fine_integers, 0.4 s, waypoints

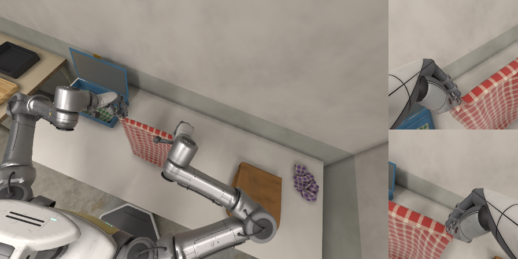R 532 -161 1258, 5 26 -96, 100 -2 5, 0, tips 18 49 133, 25 57 135, 6 57 135, -11 52 131. L 536 95 1258, 0 -26 -96, -98 17 -5, 0, tips 18 -45 134, 24 -59 136, 6 -57 135, -11 -52 132. Base. Camera 200 -265 1982, 48 5 -87, 35 -93 14
53215,-16073,125847,-21196,-20905,-3325,0,1835,4852,13253,2492,5721,13465,617,5670,13474,-1103,5220,13145,53571,9458,125805,18983,-22685,3084,0,1766,-4495,13368,2434,-5921,13623,616,-5667,13510,-1111,-5164,13156,0,0,0

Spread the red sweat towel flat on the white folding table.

55050,-16125,124984,-21199,-20900,-3321,0,1933,6253,12573,2319,4785,13132,590,5229,13272,-1104,5215,13146,55366,9497,125110,19026,-22731,2998,6,1964,-6276,12658,2226,-4522,13107,641,-5183,13218,-1112,-5158,13157,7,8,-4
